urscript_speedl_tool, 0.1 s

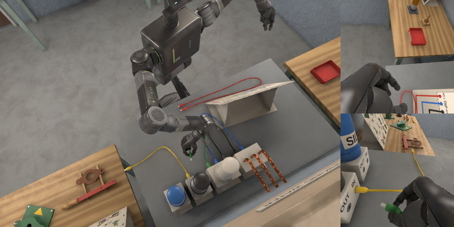R 40 1169 282, 13 89 -44, -99 7 -14, 3, tips 17 34 124, 16 60 125, 7 45 62, -10 43 55, -22 42 51. L 477 884 898, 2 71 -70, -74 -46 -49, 16, tips 15 -25 124, 16 -69 126, 7 -43 74, -10 -40 66, -21 -39 59. Base. Camera 2089, -6 91 41, 100 6 0

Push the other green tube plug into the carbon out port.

speedl(in_tool([0.078, 0.011, 0.118, 0.28, 0.08, -0.63]), a=5) # right
rq_move(255) # right
set_thumb([0.010, 0.036, -0.035]) # right
set_index([0.011, -0.031, -0.035]) # right
set_middle([0.000, 0.000, 0.000]) # right
set_ring([0.000, 0.000, 0.000]) # right
set_little([0.000, 0.000, 0.000]) # right
speedl(in_tool([0.000, 0.000, 0.000, 0.00, 0.00, 0.00]), a=5) # left
rq_move(212) # left
set_thumb([0.000, 0.000, 0.000]) # left
set_index([0.000, 0.000, 0.000]) # left
set_middle([0.000, 0.000, 0.000]) # left
set_ring([0.000, 0.000, 0.000]) # left
set_little([0.000, 0.000, 0.000]) # left
set_base([0.000, 0.000, 0.00])
